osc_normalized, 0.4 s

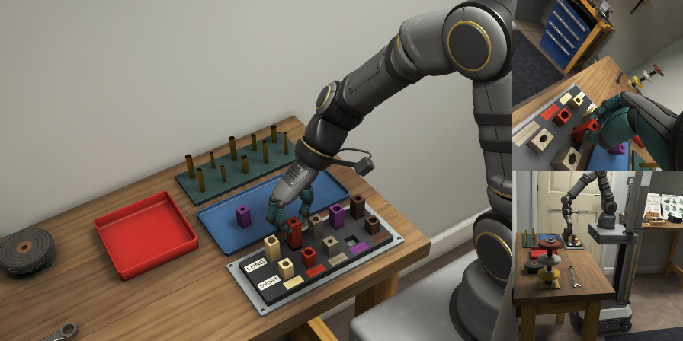R 379 148 900, 0 0 -100, 3 100 0, 14, tips 13 25 104, 20 52 105, 6 52 105. Base. Camera -251 511 1673, 67 -33 -67, -50 -86 -8

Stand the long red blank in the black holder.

[-0.004, -0.003, -0.021, 0.001, 0.013, 0.036, 1.00, 0.000, 0.000, 0.000, 0.000, 0.000, 0.000, 0.000, 0.000, 0.000, 0.000, 0.000, 0.000]
